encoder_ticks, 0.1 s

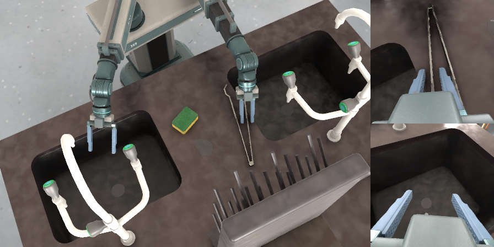R joints 40 2 13 0 -43 0, 501 -550 47, 56 -47 -68, -65 -76 0, 80. L joints -12 62 76 13 -55 -22, 702 -9 19, 52 -29 -80, -50 -87 -1, 28. Torso joints 571. Camera 1184 -537 1438, -38 20 -90, 54 84 -5
2504,2,13,2046,1557,2050,80,1915,62,76,2193,1419,1795,28,571

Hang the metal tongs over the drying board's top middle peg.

2504,2,13,2046,1558,2050,80,1915,62,76,2193,1419,1795,0,571
